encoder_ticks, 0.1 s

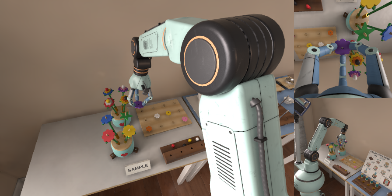R joints -7 23 87 9 68 -55, 486 103 1053, -13 14 -98, 52 85 6, 36, tips 0 -26 146, 22 14 146, -23 12 146. Torso joints 281. Base. Head -16 46. Camera 49 187 1533, 67 -19 -72, -28 -96 0
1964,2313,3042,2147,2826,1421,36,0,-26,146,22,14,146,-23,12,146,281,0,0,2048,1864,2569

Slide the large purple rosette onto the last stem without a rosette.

1931,2303,2990,2168,2903,1468,21,0,-15,142,10,5,140,-9,5,140,281,0,0,2048,1864,2568
